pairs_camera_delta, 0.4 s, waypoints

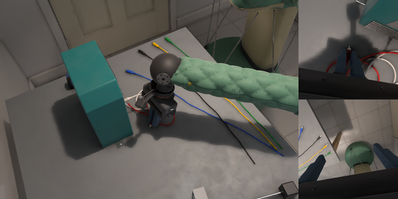R -117 -488 975, 9 57 82, -30 -76 57, 110. L 14 67 902, -15 70 70, -56 -64 53, 10. Camera 797, -9 -57 -81

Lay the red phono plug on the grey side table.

R: position x=-1 y=+0 z=+0 rotation rx=-0.1 ry=+0.0 rz=+0.0 | L: position x=+0 y=+0 z=+0 rotation rx=+0.5 ry=-0.5 rz=+0.4 grip=+17
